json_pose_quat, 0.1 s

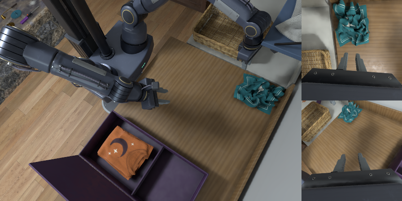R 444 -98 220, 42 50 -76, 68 -73 -11, 36. L 649 245 160, 18 -3 -98, -14 -99 0, 22. Base. Camera 645 -331 944, -31 24 -92, 81 57 -13
{"right": {"position": [0.444, -0.098, 0.220], "rotation": [0.175, -0.878, -0.327, -0.302], "gripper": 0.036}, "left": {"position": [0.649, 0.245, 0.160], "rotation": [0.008, 0.993, -0.070, 0.092], "gripper": 0.022}, "base": [0.000, 0.000, 0.000]}

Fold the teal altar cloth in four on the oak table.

{"right": {"position": [0.445, -0.098, 0.220], "rotation": [0.175, -0.879, -0.327, -0.301]}, "left": {"position": [0.644, 0.244, 0.157], "rotation": [0.009, 0.993, -0.065, 0.097]}}
